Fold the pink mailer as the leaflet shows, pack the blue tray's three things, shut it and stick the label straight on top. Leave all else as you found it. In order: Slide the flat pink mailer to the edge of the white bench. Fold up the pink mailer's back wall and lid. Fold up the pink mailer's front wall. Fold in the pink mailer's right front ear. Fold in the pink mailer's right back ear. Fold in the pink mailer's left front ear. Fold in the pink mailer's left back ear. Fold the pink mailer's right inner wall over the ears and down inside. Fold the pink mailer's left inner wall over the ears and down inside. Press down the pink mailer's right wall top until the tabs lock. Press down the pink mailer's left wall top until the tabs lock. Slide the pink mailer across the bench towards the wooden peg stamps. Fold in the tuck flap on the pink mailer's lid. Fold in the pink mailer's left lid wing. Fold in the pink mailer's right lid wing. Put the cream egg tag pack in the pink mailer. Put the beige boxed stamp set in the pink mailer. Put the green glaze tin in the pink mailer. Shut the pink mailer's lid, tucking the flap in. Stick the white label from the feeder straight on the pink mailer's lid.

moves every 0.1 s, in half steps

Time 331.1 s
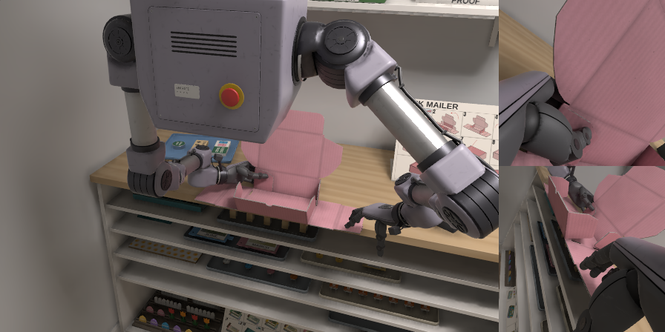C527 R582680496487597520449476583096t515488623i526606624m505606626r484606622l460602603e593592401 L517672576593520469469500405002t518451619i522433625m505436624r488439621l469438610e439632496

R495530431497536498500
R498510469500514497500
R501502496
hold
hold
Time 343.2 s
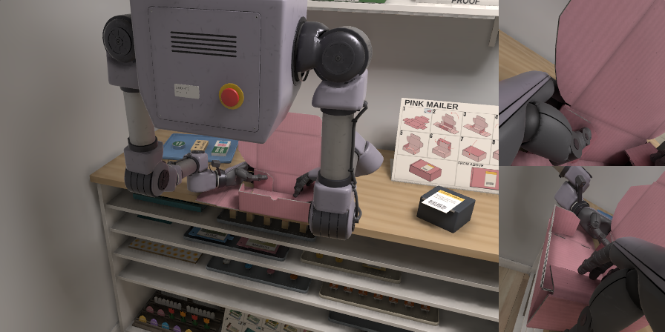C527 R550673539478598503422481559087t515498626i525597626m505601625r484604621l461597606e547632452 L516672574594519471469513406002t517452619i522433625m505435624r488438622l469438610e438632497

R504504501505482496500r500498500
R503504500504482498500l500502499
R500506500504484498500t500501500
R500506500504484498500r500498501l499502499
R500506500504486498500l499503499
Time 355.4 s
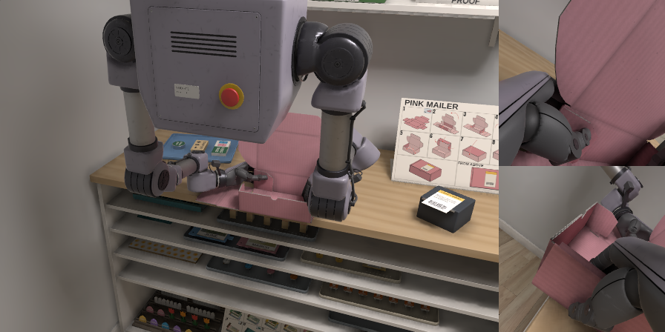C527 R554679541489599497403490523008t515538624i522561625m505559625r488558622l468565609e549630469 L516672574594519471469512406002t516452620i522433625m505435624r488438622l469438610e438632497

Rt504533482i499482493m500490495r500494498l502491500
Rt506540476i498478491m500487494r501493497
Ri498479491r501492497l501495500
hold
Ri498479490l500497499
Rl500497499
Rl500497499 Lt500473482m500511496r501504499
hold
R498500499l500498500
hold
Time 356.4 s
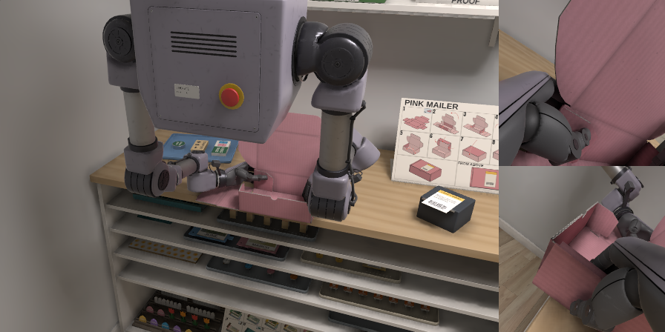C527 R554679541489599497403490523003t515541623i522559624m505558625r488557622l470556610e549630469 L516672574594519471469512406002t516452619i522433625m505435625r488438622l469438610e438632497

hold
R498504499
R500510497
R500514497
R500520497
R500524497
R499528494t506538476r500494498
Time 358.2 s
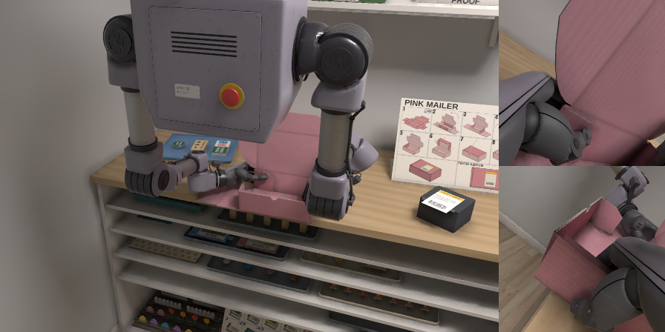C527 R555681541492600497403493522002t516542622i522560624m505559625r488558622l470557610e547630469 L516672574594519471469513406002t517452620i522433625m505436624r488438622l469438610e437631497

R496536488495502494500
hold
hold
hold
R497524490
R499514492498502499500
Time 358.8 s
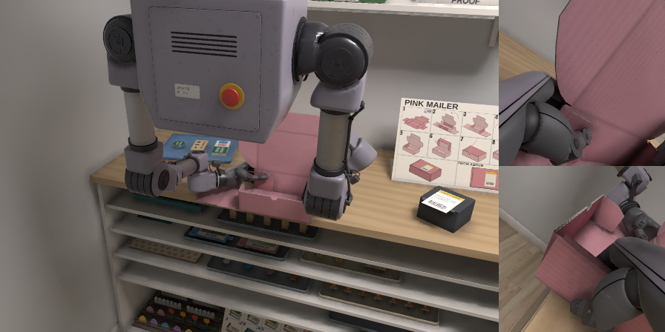C527 R555682541494600496403495522002t516542622i522560624m505559625r488558622l470557610e546630470 L516672574594519471469513406002t517452620i522433625m505436624r488438622l469438610e437632497

R499504494
R500498497t504529485i499483494m500491496r500495498
R500496497t501510496i500494498m500497499r500498499l500499500
R500498497500500500500t500500499i500500499m500500499r500500499l500501500
Rt500500499i500501500m500501500r500501500
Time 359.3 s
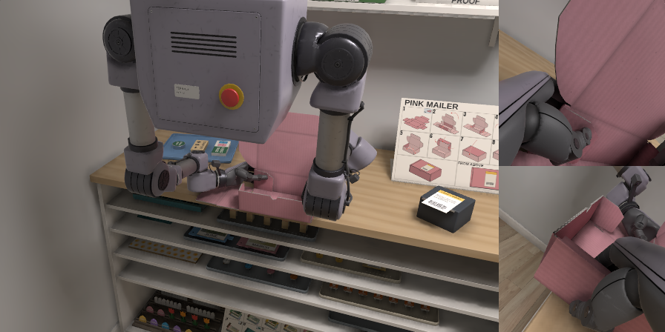C527 R554681541493600496403494522006t516540623i522561625m505560625r488558622l470557610e546631470 L516672574594520471469513406002t517452620i522433625m505436625r488438622l469438610e438632497

Rr500501500l500501500
Rt500501500i500501500m500501500r500501500l500502500
Rt500498500i500502500m500503500r500503500l499503500
Rt500491501i501507500m500507500r499508500l498508500
Rt499484501i501511500m500510499r499510500l498509500 Lt502473483m500510496
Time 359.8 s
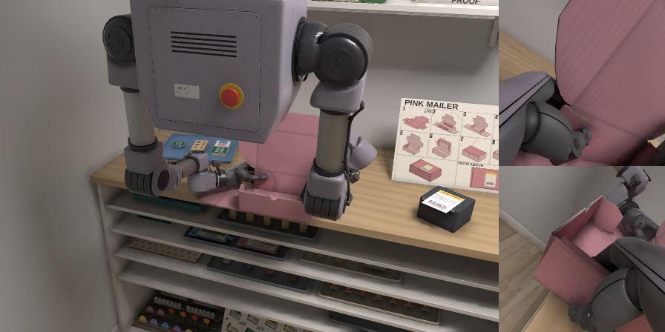C527 R555681541494600496403495523017t516534623i522567625m505566625r488564622l469563610e546630470 L516672574594520471469513406002t517452620i522433625m505436625r488438622l469438610e438632497

Rt499487501i501508500m500506500
Rt499493501i500503500m500502500l499506500
Ri500499500
R500500497i500498500r500500499
R500494497i500497500
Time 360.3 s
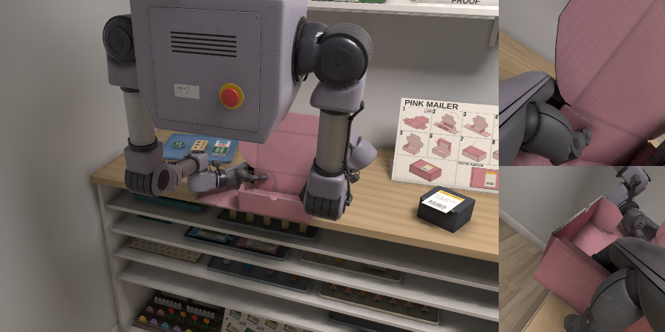C527 R555680541494600496403495523031t515524624i523571625m505570625r487570622l467571610e546630470 L516672574594519471469513406002t517452620i522433625m505436625r488438622l469438610e438632497

R500488497
R500490497
R500496497
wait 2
R500500497t500496500i500504500m500504500r500504500l499503500 Lt501474483i498524491
R500498497t500498500i500502500m500502500r500502500l500502500 L499512494499500502500t500477486i498522492m500509496
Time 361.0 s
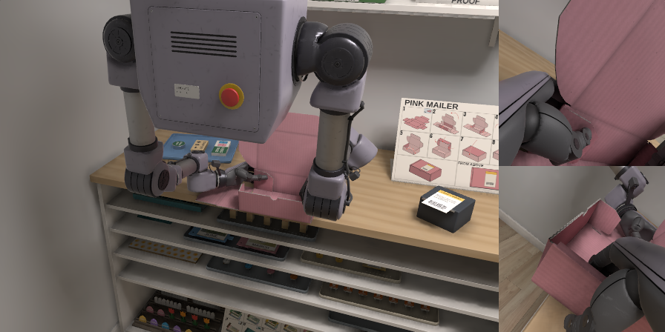C527 R555679541494600496403495523032t515524624i523570625m505570625r487571621l467571610e546630470 L516672574594519471469513406002t517452620i522433625m505436625r488438622l469438610e438632497

R500496497t500495500i500505500m500505500r500505500l499504500 L501510496t498484491i499518494m500507497r500505498
Rt500499500i500501500m500501500r500501500l500501500 Lt498490496i499512497m500504499r500503499
R499498502498502499500t500496500i500504500m500504500r500504500l499504500 L501506496499500502500t499496498i500504499m500501499r500501500
R498500503t500499500i500501500m500501500r500501500l500501500 L501504496t500499500i500499500m500499500r500499500
R497500505499504494500t500495500i500504500m500504500r500504500l499504500 L501502496t500500499r500499500l500499500
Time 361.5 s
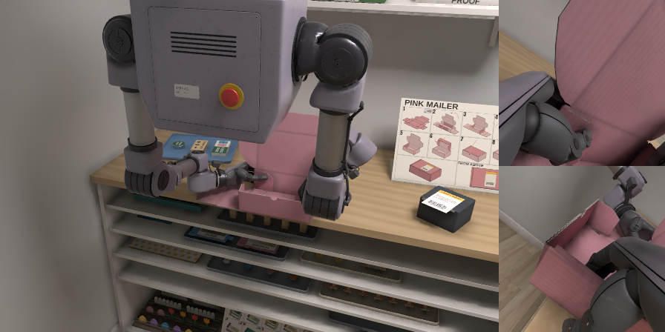C527 R554678541494600496403495523041t515519625i523575625m505575625r487576621l466576610e545630470 L516672574594520472469513406005t517453620i522432626m505434625r488437622l469438610e438632497

R495500507497504493500t500498500i500501500m500501500r500501500l500501500 L498498499
R493498507497504493500t500495500i500504500m500504500r500504500l499504500 L483494503i500501500m500500499l500498500
R491498509497504493500t500499500i500501500m500501500r500501500l500501500 L466490510t500501500i500499500m500498500r500498500l499497500
R493500507499504492500t500496500i500504500m500504500r500504500l499504500 L441488517t500508501i500495499m500495500r499494500l499494500
R493502507499504492500t500499500i500501500m500501500r500501500l500501500 L421484522t499512503i500497500m500497501r500496499
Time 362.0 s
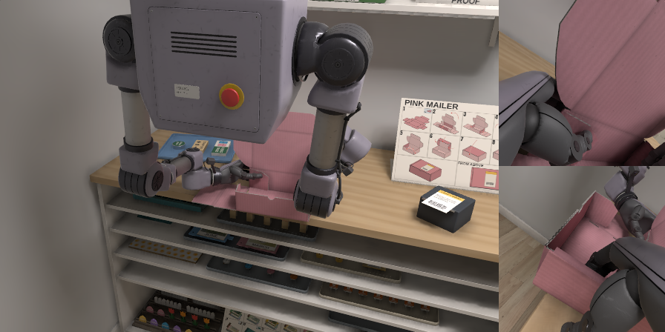C527 R553677543500600494404502527049t515515625i523578625m505579625r486579621l465579610e540630473 L510670576594520472469512406011t517457620i523429625m505432624r488435622l468435610e432631498

R493502507t500496500i500504500m500504500r500504500l499504500 L401472526t499520503i501494499m500495500r500495499l499494500
R494502505500502497500t500493500i501507500m500507500r499506500l499506499 L392462521t499515503i500497500m500497501l499497500
R498506503500502497500t500491500i501509500m500509500r499509500l498509499 L398466513t499512501i500495500m500494500r500494500l499495500
R500512500m500507500 L410478502505504503500t499510501i501494501m500492501r499493500l499493500
R501520498 L421488493515512513500t500511500i501491500m500490500r499490500l498491500
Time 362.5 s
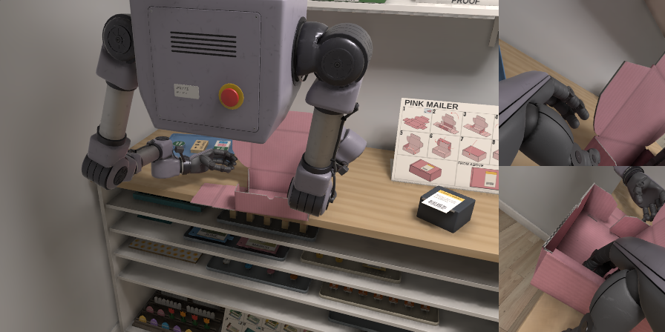C527 R552679544503600493404505529067t515506625i524588625m505588625r486588621l463590609e538629474 L485663580593521471468513406040t515478624i523422625m505424625r487427622l466426610e409626500

R500526500 L430494487524520525500i501494500m500493500
R500524500 L437496482538530537500t500505500i500498500m500498500
R503522500 L440496474548538546500i500501500m500501500
L443496467558544556500i500503500m500502500l500499500
Ri500501501m500502503 L447498460564548562500i500503500
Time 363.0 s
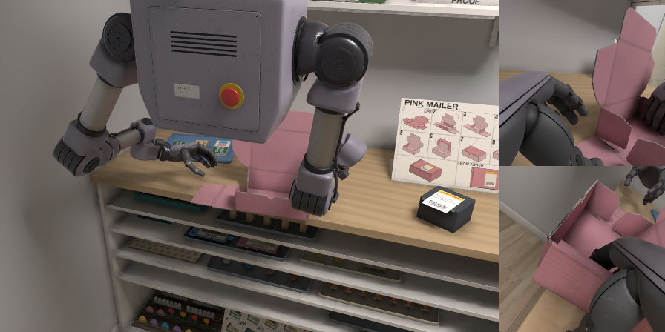C527 R552682545501600495404503528069t515505625i524589625m505588623r485589621l463590609e539629473 L467663574569563464437527427054t515487624i524417625m505419625r486419621l465420610e393617502

Rm500502503 L452500454564548562500
R501518498 L455502449562544558500
Rm500503503 L457504443556538552500
L462508436550532543500
Ri500501500 L467512435538522529500
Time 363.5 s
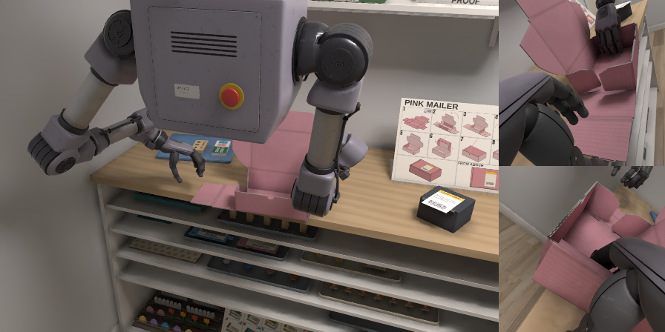C527 R552681545500600495404502528069t515505625i524589626m505588624r485589621l463590609e540630473 L454665562519598492406516469052t515487624i524420625m505419625r486419621l465419610e384612490

Rm500504504 L470518432526512518500
L470534428517496504500
L469554419511480495500
Rm500505504 L469574412506464487500
Rm500507504 L472580414504458483500
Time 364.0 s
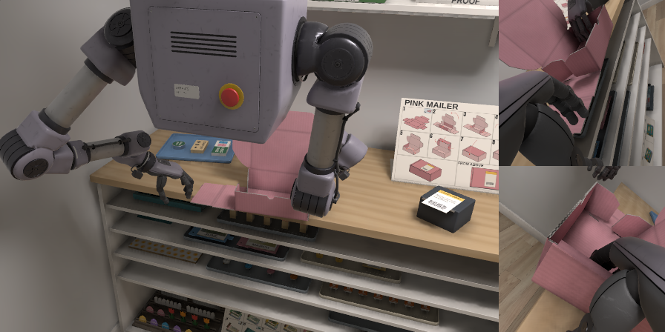C527 R552681545500600495404501528069t515505625i524589626m505587624r485589621l463590609e539630473 L446676543515598508408517464052t515487624i524420625m505419625r486419621l465419610e380603466

L480556442502470487500
L491522479
Rm500507503
Rm500508503
hold
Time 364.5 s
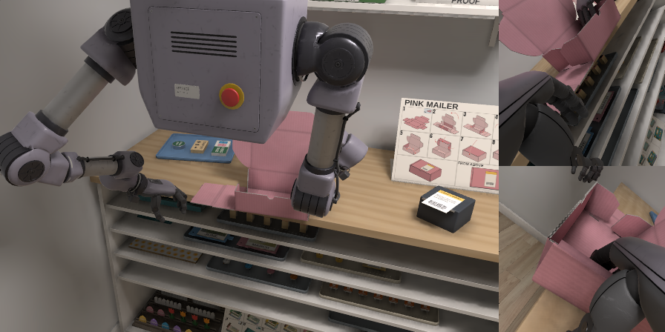C527 R552681545500600496404502528069t515505625i524589626m505588625r485589621l463590609e539630473 L444684536520597511415523452052t515487624i524420625m505419625r486419621l465419610e383601458

Rm500508503 L497498500
Rm500509503 Lt504498501i500496500
Lt528484499i502481498m500488502r500496501l500499499
Lt549461487i504459489m500462499r498481500l498491498
Rm500509503 Lt549440469i505452481m500442487r496456492l495478492
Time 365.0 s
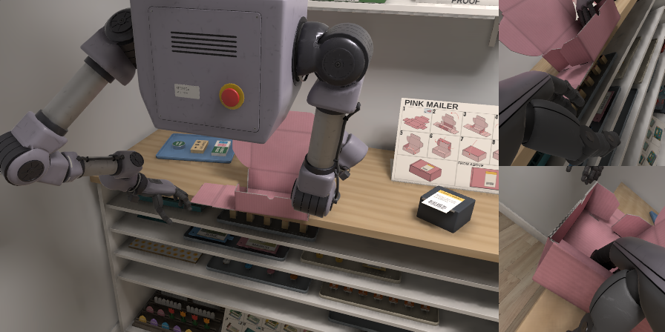C527 R552681545500600496404502528070t515505625i524589626m505588625r485589621l463590609e540630473 L444683536520597511415523452056t555463619i526390620m505394627r485407622l464414608e382600458

Rm500510503 Lt521431456i505459476m500445477r495451484l493469484
Lt493445463i503478483m500466479r496462481l494472482
Lt484469479i501490490m500485488r498478483l496483486
Rm500510503 Lt489489493i501496495m500494494r499489489l498492493
Lt493495497l499495494
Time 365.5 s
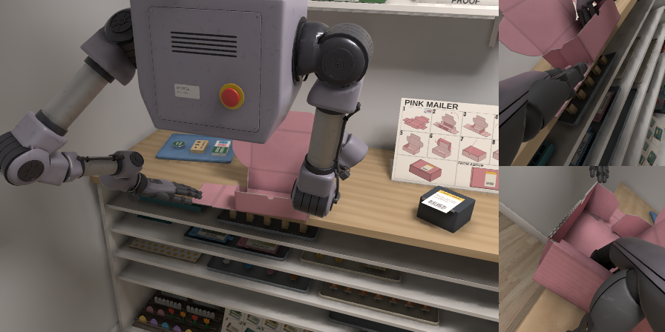C527 R552681545500600496404502528070t515505625i524589626m505589625r485589621l463590609e540630473 L444683536520597511415523452031t559398576i530358598m505347603r480357599l456381588e382600458

R499520494m500511503 L495516487501492498500
R500520490 L486548461501478498500r500499499
R499520487 L484576450501470496500
Rm500511503 L495592462505474493500
L510574510506486495500
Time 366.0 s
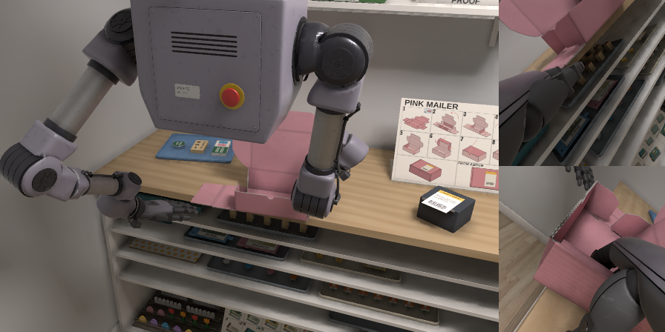C527 R552681544501600496404502529070t515505625i524589626m505590626r485589621l463590609e539630472 L442699529521596517426527439029t556396574i530357597m505347602r480355597l456378585e391603451

L523544561
L526498577499500502500
Rm500509502 L516458550495502504500
L501440516497506505500
L496436509498512503500
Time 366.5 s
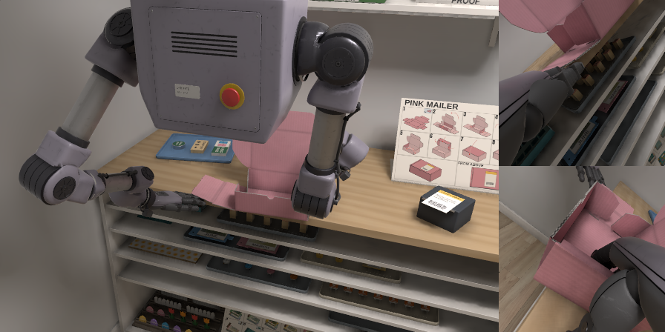C527 R552681544501600496404502529071t515505625i524589626m505591626r485589621l463590609e539630472 L447694541520597516424525440029t556396574i530357597m505347602r480355597l456378585e397611455

Rm500508502 L496444517500520500500
L494456525503528495500
L495464531505534493500i500499499
L501466533503534492500
Rm500508502 L509466533503534492500
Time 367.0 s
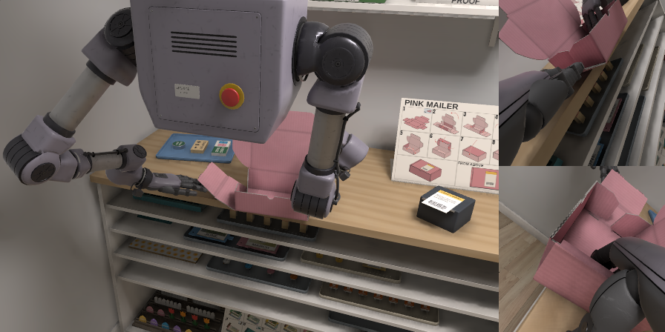C527 R552681544501600496404502529070t515505625i524589626m505590626r485589621l463590609e539630472 L448683548527596512412529462029t556396574i530358599m505347602r480355597l456378585e383606469

L511466533503532492500i500497497
L513468534500532493500
L517470532499532494500
R497522490m500507502 L521470532499534494500i500498497
L522472531501534496500
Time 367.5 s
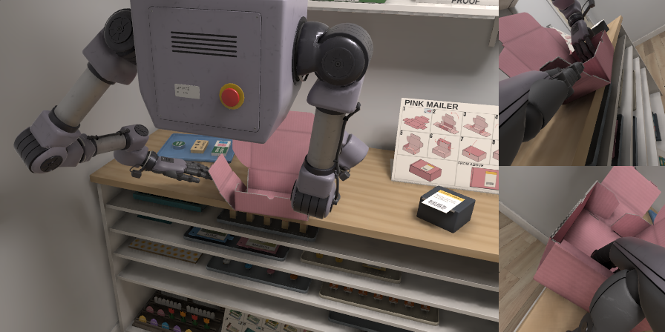C527 R552681544501600496404502529070t515505625i524589626m505590625r485589621l463590609e539630472 L453675556534594504407534490030t556396574i530356597m505347602r480355597l456378585e380608485

L524474529500536497500i500498497
L528476527500536497500i500500499
L524482522500530497500i500501502
L510492510m500498498
L502498501i500501502
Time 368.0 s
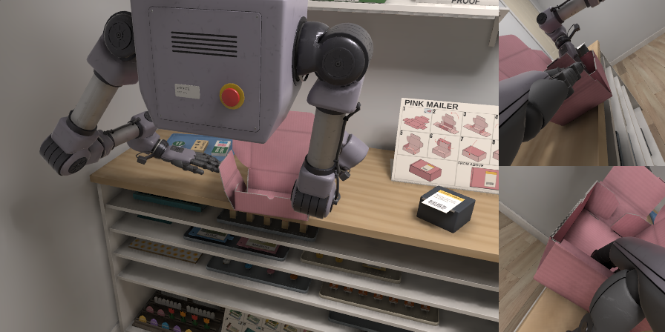C527 R552681544501600496404502529070t515505625i524589626m505590625r485589621l463590609e539630472 L458671561536593496408536511030t556396574i530356596m505347603r480355597l456378585e388615497

L498502496499500502500m500498498
Li500500499
Li500500499m500498498
L497500498i500501500m500499499
Lt508506503i499504505m500501501
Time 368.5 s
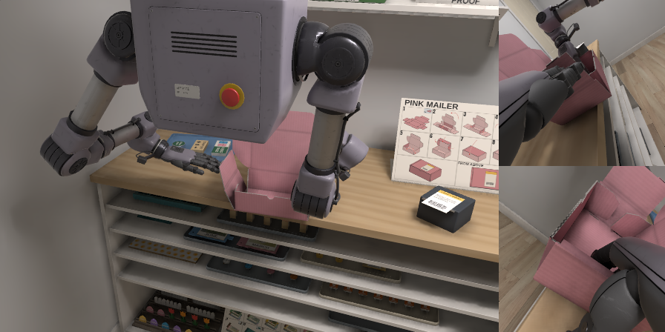C527 R552681544501600496404502529070t515505625i524589626m505590625r485589621l463590609e539630472 L458671561536593496407536511030t556396575i530357597m505346602r480355597l456378585e389615497

Lt522530519i499511512m500510509r501505505l500501502
Lt516560537i497526522m500526519r501513512l501506508
Rm500506503 Lt485584546i497527521m500534518r503529521l503514514
Lt446587533i497526516m500531513l503514513
Lt447556515m500519506r502517509l503513510
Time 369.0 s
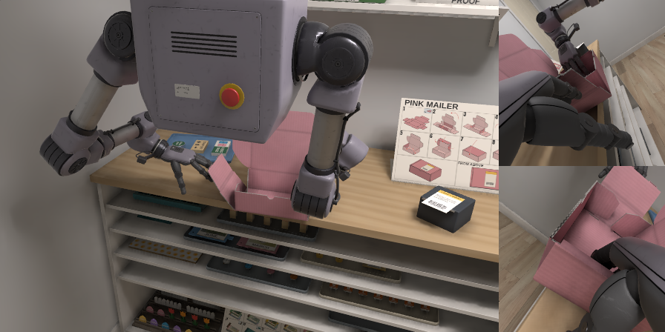C527 R552681544501600496404502529070t515505625i524589626m505590625r485589621l463590609e539630472 L458671561536593496407536511089t541491626i526390623m505385624r483383618l459391599e389615497

Lt467533500m500515502r501513505
Lt487514497m500512501l501505503
Lt492507498m500509500
hold
Lm500501500r500501500l500501501
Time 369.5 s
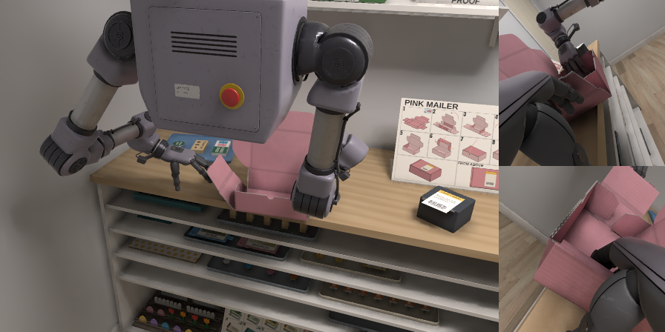C527 R552681544501600496404502529070t515505625i524589626m505590625r485589621l463590609e539630472 L458671561536593496407536511096t516512623i526394624m505399625r484393622l460398603e389615497

L507494500499502492500m500498500
L523486506496508478500m500497500l500500501
R500522490 L536478508494512467500m500496500
L547478504494512464500m500496500
L553482498494510467500
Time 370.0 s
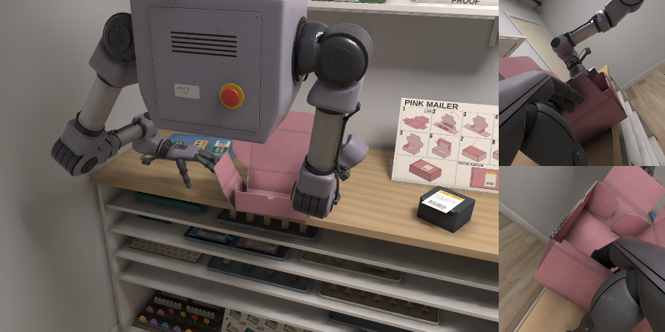C527 R552681544501600496404502529070t515505625i524589626m505590625r485589621l463590609e539630472 L467666562555583489419556516096t515512623i526394624m505396626r484394622l461399604e393618502

L561486494493508468500m500496499
L565488487494504471500t500499500i500501500m500499499r500501500
L573490480492500473500
L574494479495500479500t500497501i500502501m500503500r500503500l500501501
L560498481498500489500m500503500r500503500
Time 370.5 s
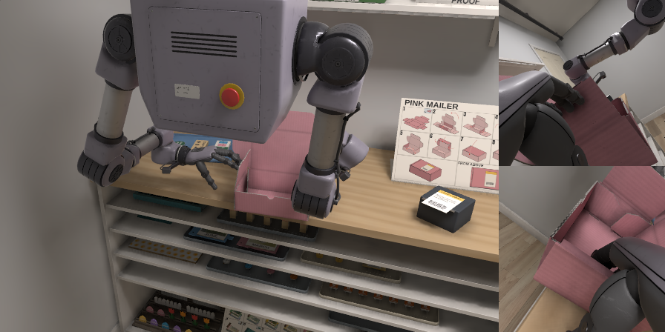C527 R552681544501600496404502529071t515505625i524589626m505590625r485589621l463590609e540630472 L486663559572567484434574515096t515510624i526396625m505397625r484396622l461400604e408625501

L544500487t500496501i500504501m500504500l501503501
L535504488499500502500t500494501m500500501r500503500
L533504489500500503500t500483503i499508502m500502501r500506500l501503502
L533506489501500506500t500467501i499516502m500507500
L530510489501500508500t501468500i499517502m500508500r500505500l501503502
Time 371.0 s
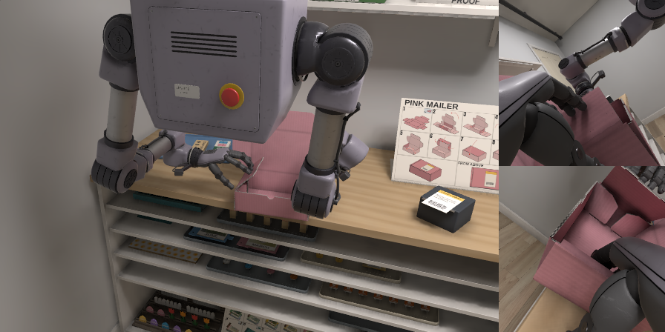C527 R552681544501600496404502529070t515505625i524589626m505590625r485589621l463590609e540630472 L495663556571568484433573515063t515485627i524409628m505405626r485403622l462404606e417629498

L531516490504500515500t502462493i499521500m500510500r500503500l501503501
L526520491504500522500t502474491i498524496m500517499r501506500l501505502
L527522490504500525500t499517498i500500497m500506500r501511500l502510502
L527522490505500523500t499524499i501494497l501505501
Rm500511503 L521526491505500523500t499531499i502484498m500493500r500502500l500501500
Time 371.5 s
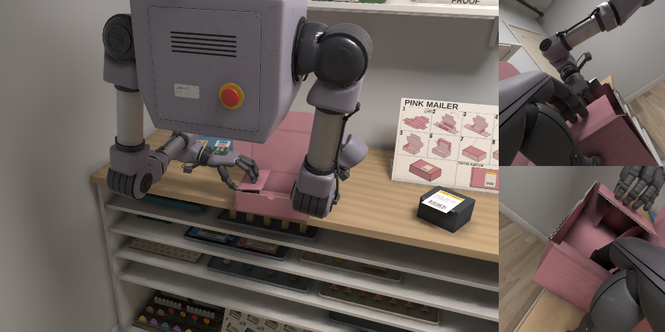C527 R552681544501600496404502529070t515505625i524589626m505589625r485589621l463590609e539630472 L500668555557581487421558518058t515490624i524418625m505416625r486414622l464417611e428631494

L512524494506500526500t500511499i500499499m500504500r501507500l502507500
Rm500508503 L505522496506500529500t500501500i500501501m500503500r500502500l500500499
L501520496504500525500t500496501i500500501m500501500r500499500l499495499
Lt500497501i500497501m500500501r500495500l498490498
Li500497501m500500501l499493498
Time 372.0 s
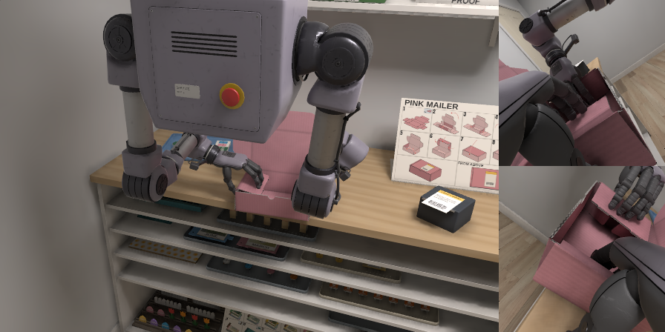C527 R552681544501600496404502529070t515505625i524589626m505589625r485589621l463590609e540630472 L501671555544589490413545520068t515495624i524412625m505411625r486413622l464415610e437632491

Rm500509503 Ll499496499
Lm500503501
L498512496502500511500t500496500i500499500m500501501r500503500l500501500
L498514496505500521500t500493500i500502500m500502500l501503500
Rm500510503 L499518494506500526500t500492500i500504500r500501500
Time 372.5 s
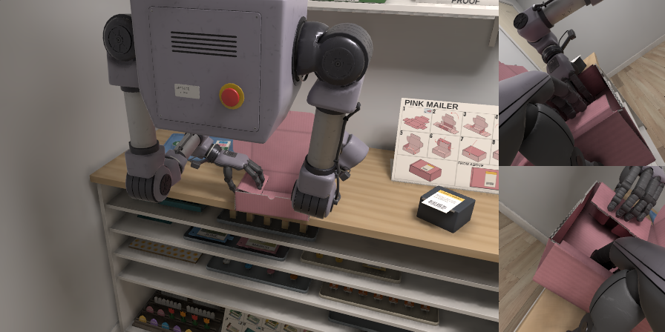C527 R552681544501600496404502529070t515505625i524589626m505589625r485589621l463590609e540630472 L501671555538592493410539521066t515490624i524410625m505409625r486414622l464415610e440632490

Rm500510503 L497520493505502528500r500501500
L496526495501502526500
L496530495501502523500
Rm500510503 L493536495501504520500
Rm500511503 L492540494499504519500r500502500
